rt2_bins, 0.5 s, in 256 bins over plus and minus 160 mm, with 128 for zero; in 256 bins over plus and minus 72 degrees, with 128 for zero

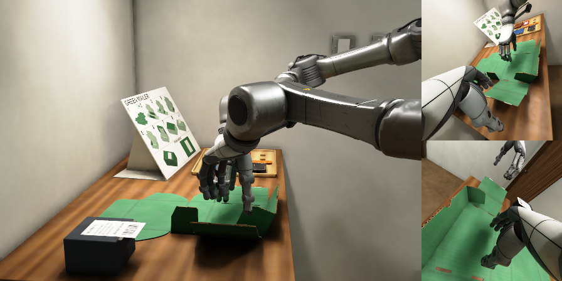R 640 -43 65, 0 0 -100, 22 98 0, 74, tips 12 8 135, 25 99 135, 6 98 136, -11 100 131. L 604 254 151, -9 -9 -99, -67 74 -1, 87, tips 10 0 134, 25 -101 135, 6 -104 135, -11 -104 132. Base. Camera 538 1118 463, 12 -97 -22, -99 -13 -1

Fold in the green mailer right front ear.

0 75 100 155 128 128 84 59 128 127 128 128 128 128 128 128 128 128 128 128 155 44 116 134 121 84 62 128 125 128 128 130 128 128 132 128 128 129 128 128 128 128
